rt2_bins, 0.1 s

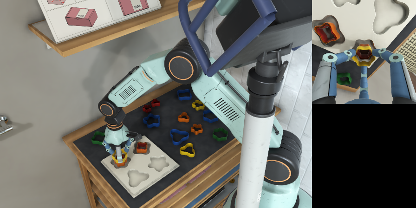R 489 230 928, 0 0 -100, 0 100 0, 47, tips 0 -31 147, 27 16 147, -28 16 146. Base. Camera -254 628 1823, 62 -49 -62, -64 -77 -3

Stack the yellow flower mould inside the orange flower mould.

0 127 128 126 128 128 128 198 128 128 128 128 128 128 128 128 128 128 128 128
